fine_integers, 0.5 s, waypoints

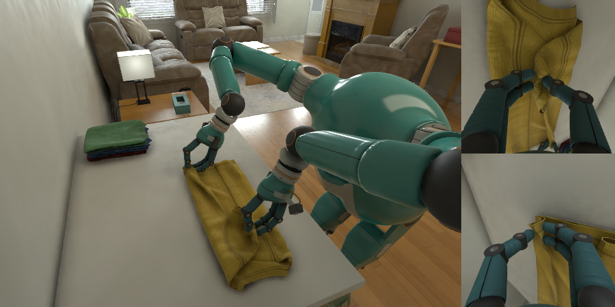R 521 -187 38, 60 0 -80, -80 -1 -60, 12, tips 0 -14 145, 12 15 146, -12 15 146. L 447 117 45, 44 0 -90, 90 0 44, 12, tips 0 16 145, 12 -13 146, -12 -14 146. Base. Camera 663 508 555, -31 -77 -56, -93 37 0
52093,-18657,3787,-18631,18382,-6219,1189,0,-1424,14479,1152,1473,14572,-1152,1478,14556,44684,11672,4544,19740,19692,4528,1205,0,1556,14472,1152,-1321,14596,-1151,-1398,14619,0,0,0

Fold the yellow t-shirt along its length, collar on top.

51960,-18670,3772,-18816,18541,-6054,3133,0,-2479,14564,1152,2350,14636,-1152,2378,14656,44515,11680,4539,19844,19806,4334,3123,0,2556,14572,1151,-2322,14668,-1151,-2398,14719,17,0,0
